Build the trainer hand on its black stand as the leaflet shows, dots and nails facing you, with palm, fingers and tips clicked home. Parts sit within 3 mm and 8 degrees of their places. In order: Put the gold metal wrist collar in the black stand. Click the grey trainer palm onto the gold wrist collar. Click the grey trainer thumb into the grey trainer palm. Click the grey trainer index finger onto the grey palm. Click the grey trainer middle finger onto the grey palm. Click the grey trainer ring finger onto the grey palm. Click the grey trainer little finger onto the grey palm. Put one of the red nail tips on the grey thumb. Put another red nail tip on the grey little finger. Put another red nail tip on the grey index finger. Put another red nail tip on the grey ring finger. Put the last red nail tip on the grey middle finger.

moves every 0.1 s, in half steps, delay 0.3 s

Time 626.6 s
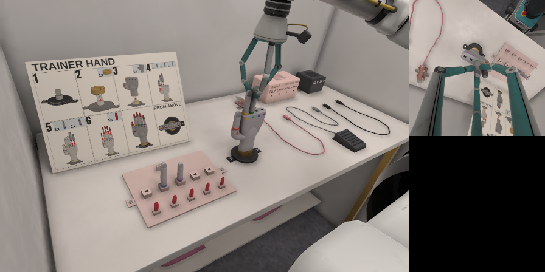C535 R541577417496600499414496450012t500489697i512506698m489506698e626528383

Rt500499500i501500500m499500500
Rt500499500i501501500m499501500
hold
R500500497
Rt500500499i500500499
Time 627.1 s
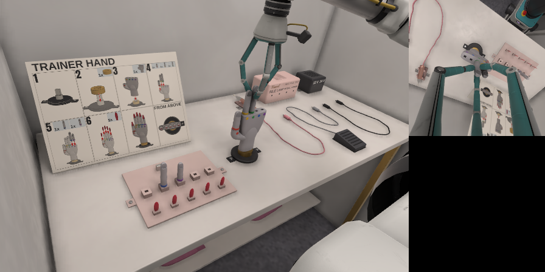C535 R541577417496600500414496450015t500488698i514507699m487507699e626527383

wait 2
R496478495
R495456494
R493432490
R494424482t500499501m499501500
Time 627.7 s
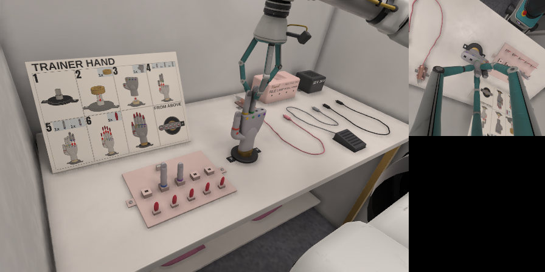C535 R541578417496600499414496450017t500487697i514508698m487508699e626527383

R484438455t500497501i501501501m498501500
R475462422t500496501m497501500
R463490394500500497500t500497501i502501501e496484498
R453508384t500498501e487484502
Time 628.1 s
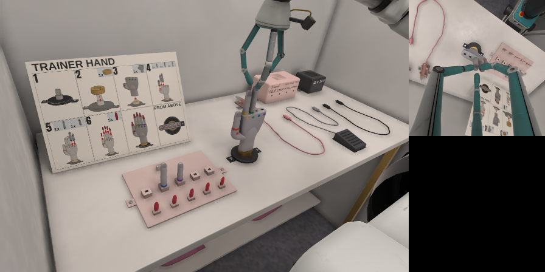C535 R540568416496600500414496450018t500486698i514508698m486508699e625524383

R436526388i501501500e468484511
R420538400499498498500t500499501m500501501e450488519
R406548415e433494526
R397554426499498498500e418496530
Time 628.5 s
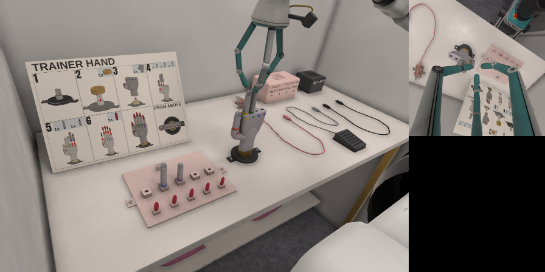C535 R535567400497600500413497450024t500482699i516509699m484509699e623521383

R391558438e406500531
R388562448499500498500
R386562454
R385566460
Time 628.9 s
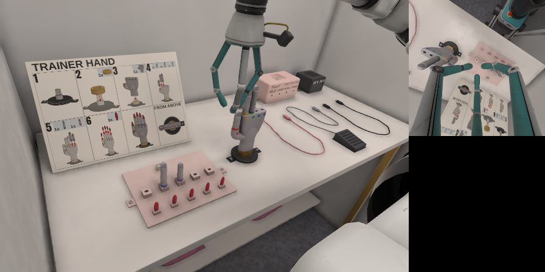C535 R520574387498600500414499449025t500481700i516509699m484510700e613518387

R384566463500500500500e388514516
R387570463
R398578465
R415588470
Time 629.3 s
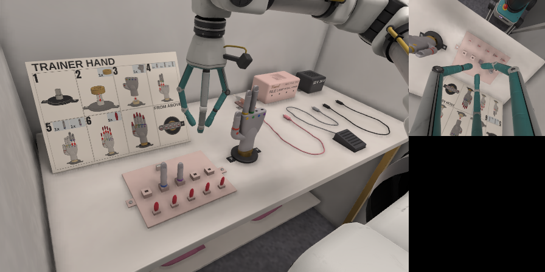C535 R501585380500600500414500449025t500481700i516509699m484510700e594519392

R443588479501500502500
R471578487
R490552493
hold
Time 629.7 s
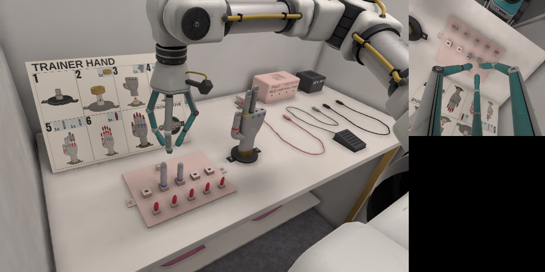C535 R485598375500600499414500449025t500481700i516509699m484510700e577523394

hold
hold
hold
hold
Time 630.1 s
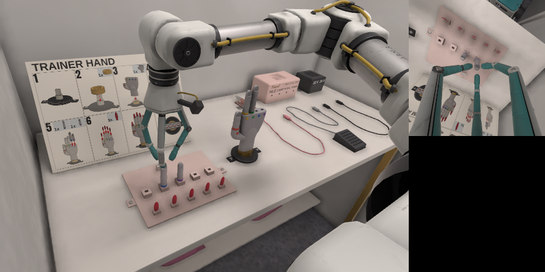C535 R483607374500600500414500449025t500481700i516509699m484510700e573528394

hold
R499510498
R499524498502498499500
R499538498
R498544497t500504500i498499501m503498500e498522504
R499536496500500500500t500506500i496498501m505497500e500516503
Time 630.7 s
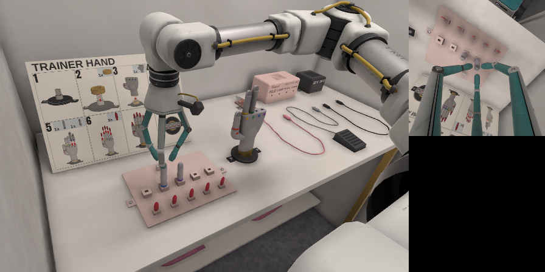C535 R483608375500600500414500449025t500481700i516509699m484510700e573529394

R499524496t500506500i496498500m505497500
Rt500506500i495497500m505497500
R500504497t500501500i495497500m501499500
Rt500505498i494496497m506496497
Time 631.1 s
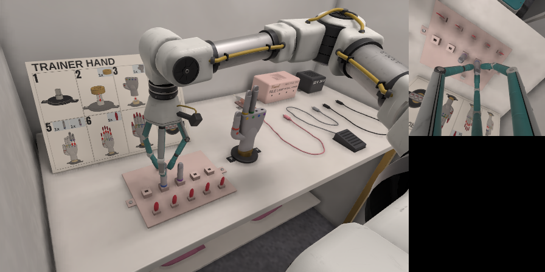C535 R483614374500600500414500449017t500486700i514508700m487508700e572532395

Rt500512495i485492493m515491493
Rt500519492i478487489m524487489
Rt500519492i476486489m525486489
Rt500518493
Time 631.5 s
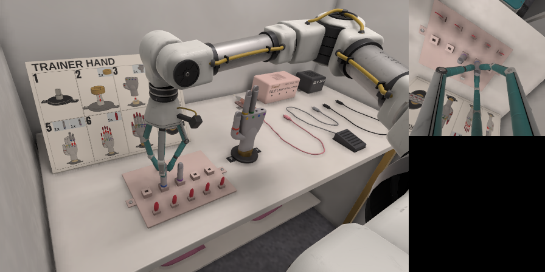C535 R483615375500600500414500449013t500488700i512507700m489506700e572532395

Ri475486489
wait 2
R499484498
R500468497
R508446497
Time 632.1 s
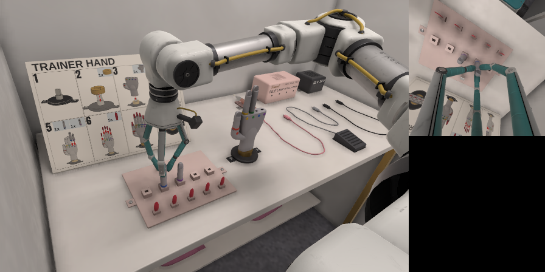C535 R483615374500600500414500449011t500490698i512507699m490506699e572532395

R521434495
R551428493t500517494m525487489
R583428492
R608430496e613466492
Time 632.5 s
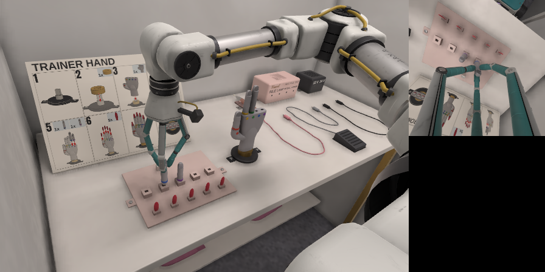C535 R484610374500600500414500449011t500490698i512507699m490506699e573531395

R619432501
R619432515499498498500
R615430530
R608428548
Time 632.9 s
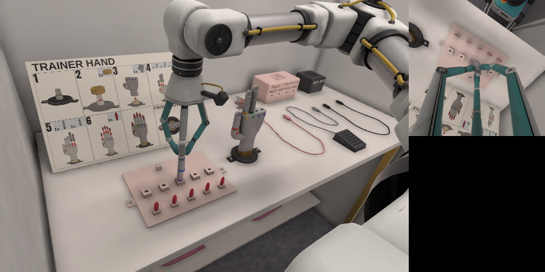C535 R497599374499600500414500449011t500490698i512507699m490506699e584525394

R602428560499498498500i475486488m525488489
R598428570e601498466
R592430577e591500466
R589430582499500498500e578502468
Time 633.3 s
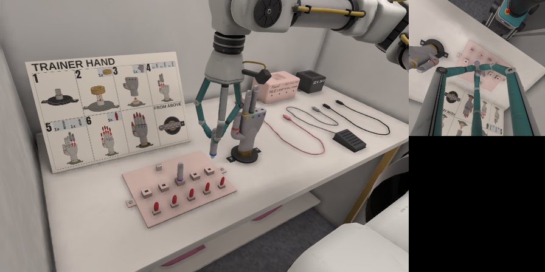C535 R515588380499600500415499448011t500490698i512507699m490506699e604522391

R585430587499500498500e562502473
R582430589e553500474
R582428589500498500500
R580432588
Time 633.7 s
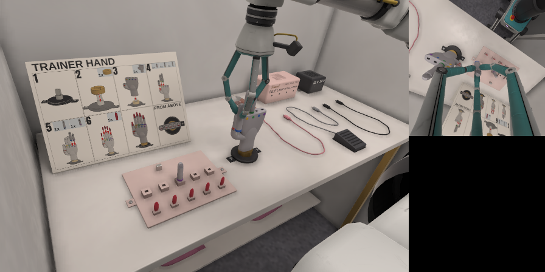C535 R530577392499600499415499448011t500490698i512507699m490506699e619522386

R576438585t500516494i475487488m526488488
R558464577
R536492563
R510524545
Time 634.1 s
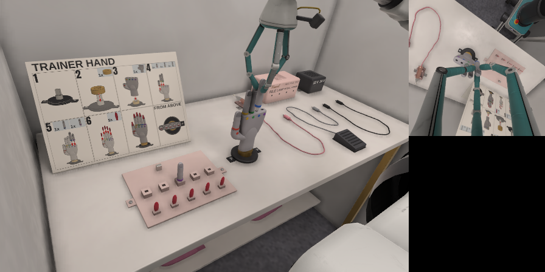C535 R544566407498600498415498447011t500490698i512507699m490506699e627522382

R490544527
R478554518
R475554510
R482538506
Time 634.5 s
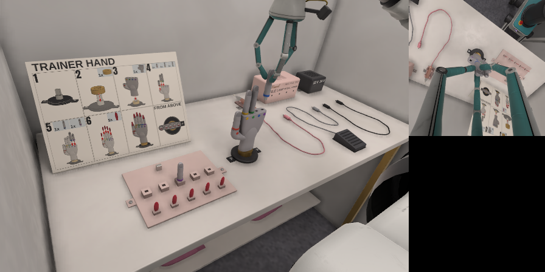C535 R549566418499600498415498447011t500490698i512507699m490507699e628523381

R490520503
hold
hold
hold
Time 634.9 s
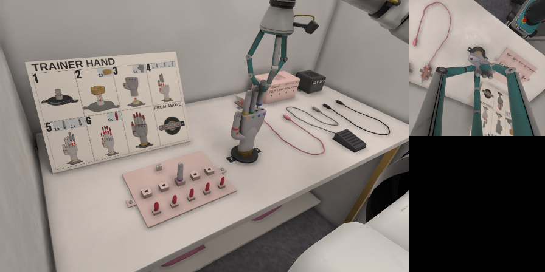C535 R546574420499600498415498447011t500490698i512507699m490507699e626526383

R499498496i474487488m526489488
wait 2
R500500497500500503500
R502504499498500504500e509502496
R502510499e509504496
R500514497e508504497
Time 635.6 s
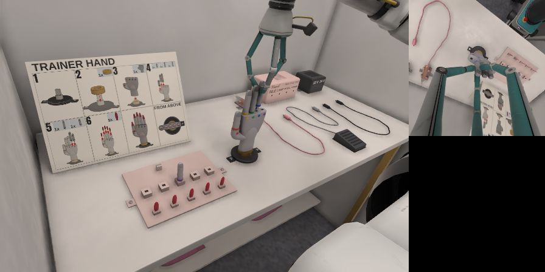C535 R546574420499600499415498447011t500490698i512507699m490507699e626526383

R499518496
R498518497
R499518496
R500518497
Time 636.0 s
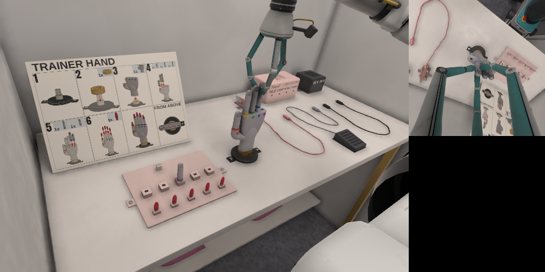C535 R546576420497600498415496447011t500490698i512507699m490507699e627527382

R500516497
R500520497t500515495i473488488m526490489
R499522498
hold
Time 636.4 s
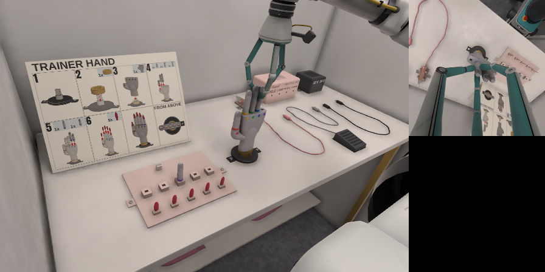C535 R546579420497600498415496447011t500490698i512507699m490507699e628528382

R499514498t500517493i476485489m523485489
R499506498
R500498497
R500490497
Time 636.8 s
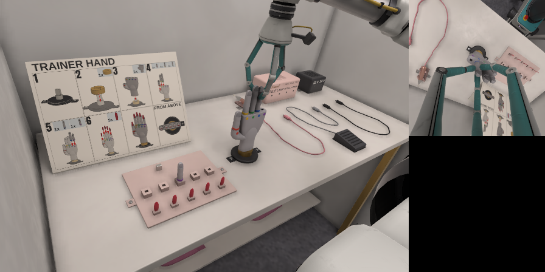C535 R546579420497600498415496447011t500491698i512507699m490507699e628528382

R499490496
hold
hold
hold
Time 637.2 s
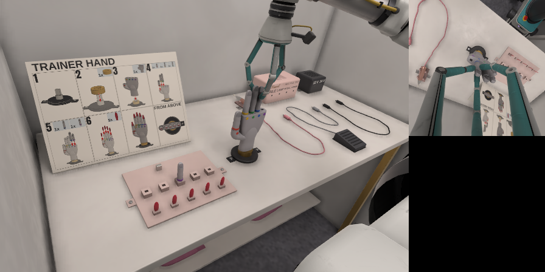C535 R546579420497600497415496447011t500490698i512507699m490506698e628528382

hold
hold
hold
R499496496t500509497i487493495m512493495
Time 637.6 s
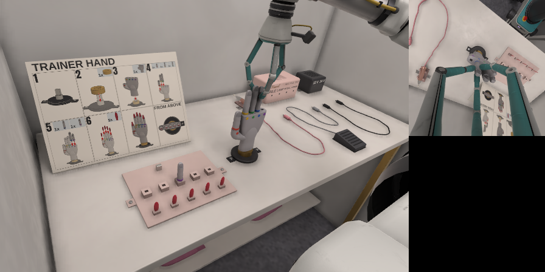C535 R546579420497600497415496447011t500490698i512507699m490506699e628528382

R499500496t500501500i500500501m500500501
Rt500499500i501500500m499500500
Rt500499500i501501500m499501500
Rt500499499i501501499m499501499
Rt500499499i501501499
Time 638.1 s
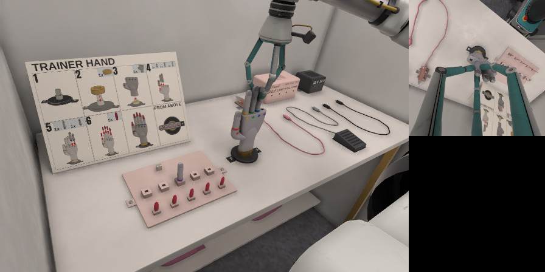C535 R546579420497600498415496447014t500489699i513507700m489507700e628528382

hold
Rt500499500
R498488497
R496468495
R494442492
R489422488t500498501i500500501m498501501e484470502
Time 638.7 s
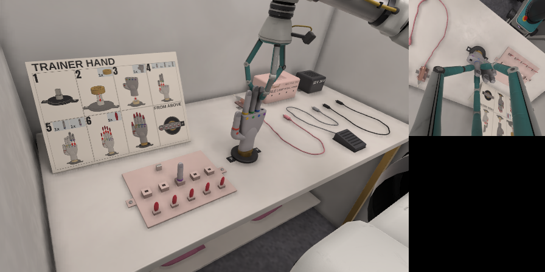C535 R546579420497600498415496447017t500487698i515508698m487508699e628528382

R472414475t500497502i501500501e470460507
R447418457t500497501m498501500e458456510
R421430439i500501500e445458515
R405444426502500499500t500499500i500501500m499501500e436458517
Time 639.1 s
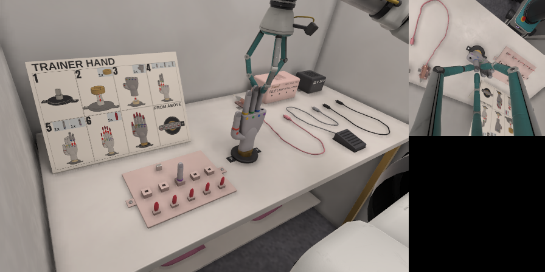C535 R545572420497600498415496447018t500486698i515508699m487508699e627525383

R395464420t500499500e431464518
R393490417502502499500e428470517
R397520419
R402550423502502499500
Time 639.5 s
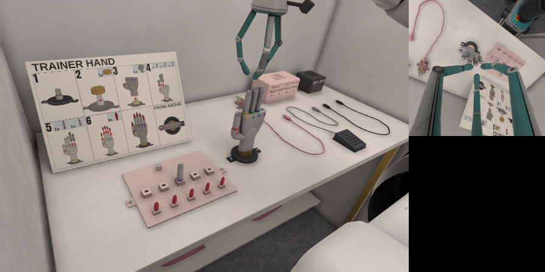C535 R535560412497600498415497447022t500483699i515509699m485509699e618518385

R412574430
R420590437
R426600442500502500500e445526520
R431608446
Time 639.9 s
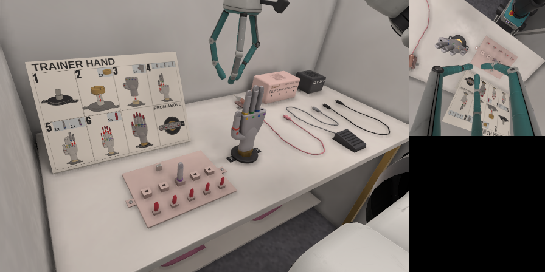C535 R518562399498600499415498448023t500482699i516509699m485509699e606514388

R434610446500502500500
R438614448502500499500
R443616452e445542515
R450620457
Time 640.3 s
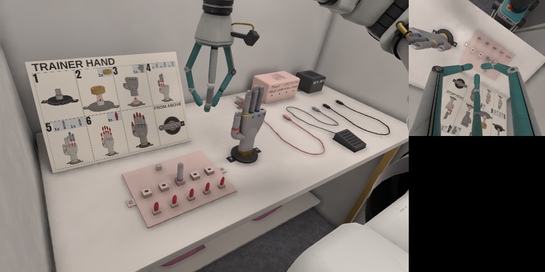C535 R506578390499600500414499448023t500482699i516509699m485509699e597517391

R462614468
R478600479
R489574488
hold
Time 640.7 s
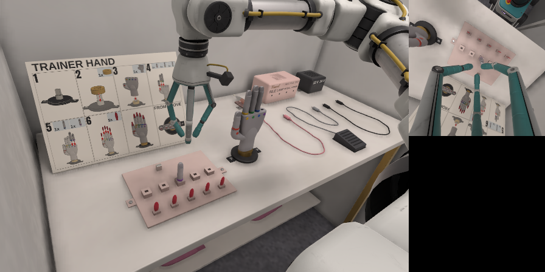C535 R496597383501600500414500448023t500482699i516509699m485509699e587524394

R499518496
hold
hold
hold
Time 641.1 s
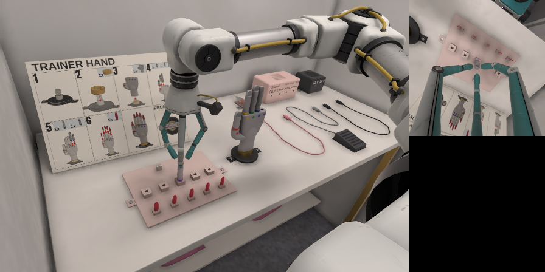C535 R493610381500600500414500448023t500482699i516509699m485509699e583531395

hold
hold
R499510498
R499524498
R500538497
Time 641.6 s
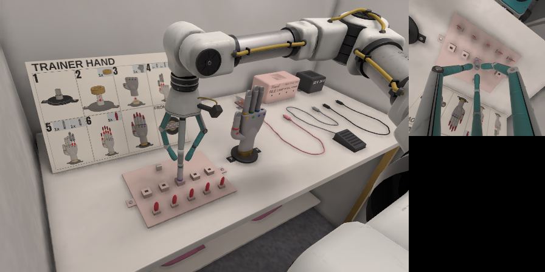C535 R493611381500600500414500448023t500482699i516509699m485509699e584531395

R500542497t500502500i498499500m502498500
R500534497t500504500i496497500m504497500
R500522497
R499510498t500504500i496497500m504498500
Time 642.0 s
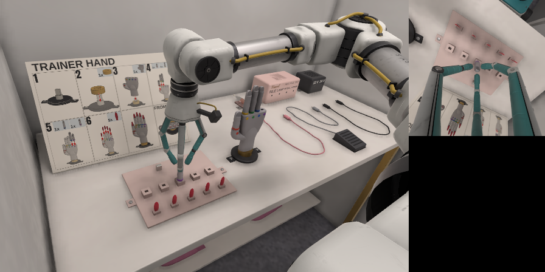C535 R493616381500600500414500448023t500482699i515509699m485509699e583533395

Rt500504500i499500500m500501500
Rt500504500i500501500m500501500
Rt500502499i494497498m506497498
Rt500508497i485491494m515490494
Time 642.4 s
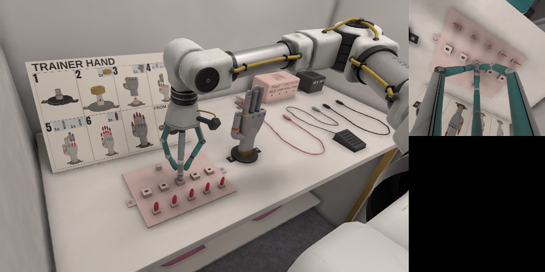C535 R493619381500600500414500448014t500487699i512506700m488507700e583536396

Rt500514494i477487490m522486490
Rt500516494i477488490m523487490
Rm523489490
Ri477488490
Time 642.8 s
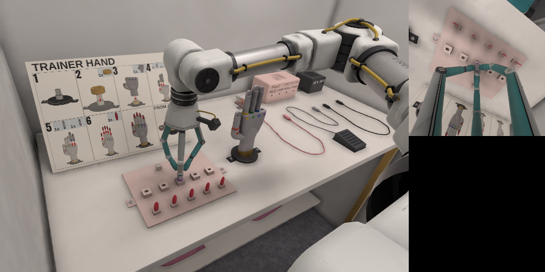C535 R493620381500600500414500448011t500489699i511505699m489506699e583536396

hold
hold
R499482496e502486499
R500464497
